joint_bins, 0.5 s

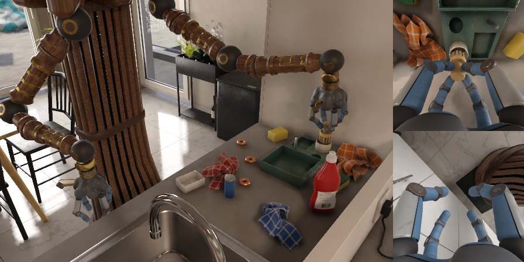R joints -40 -47 43 124 30 -87 -84, 278 -436 779, 0 0 -100, 0 100 0, 70, tips 0 -45 179, 45 0 179, 0 45 179, -45 0 179. L joints -8 62 16 43 -28 -101 33, 910 265 1052, 2 24 -97, -78 -61 -17, 28, tips 0 23 178, 25 0 179, 0 -25 178, -23 0 179. Torso joints 473. Base. Camera 1223 -991 1686, -54 69 -48, 80 60 -3

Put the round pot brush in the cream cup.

128 128 128 128 128 128 128 91 128 128 128 128 128 128 128 128 128 128 128 128 128 126 128 129 128 129 128 18 128 128 128 128 128 128 128 128 128 128 128 128 128 128 128 128
